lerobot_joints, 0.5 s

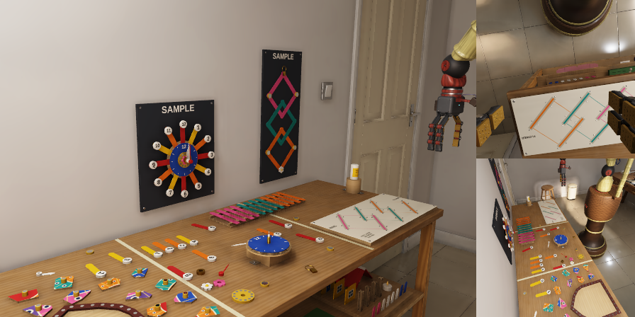R joints 22 3 28 108 0 42 -22, 463 -179 271, 0 0 -100, 0 100 0, 132. Torso joints 263. Base. Camera -202 1220 527, 78 -59 -21, -60 -80 1
{"j1.pos": 22.3, "j2.pos": 2.9, "j3.pos": 27.7, "j4.pos": 107.6, "j5.pos": 0.1, "j6.pos": 41.8, "j7.pos": -22.4, "grip.pos": 100, "t1.pos": 263.2, "forward.pos": 0.0, "left.pos": 0.0, "turn_left.pos": 0.0}

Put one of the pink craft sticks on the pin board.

{"j1.pos": 22.2, "j2.pos": 3.0, "j3.pos": 27.7, "j4.pos": 107.5, "j5.pos": 0.0, "j6.pos": 41.8, "j7.pos": -22.2, "grip.pos": 100, "t1.pos": 263.2, "forward.pos": 62.6, "left.pos": 50.4, "turn_left.pos": 0.3}
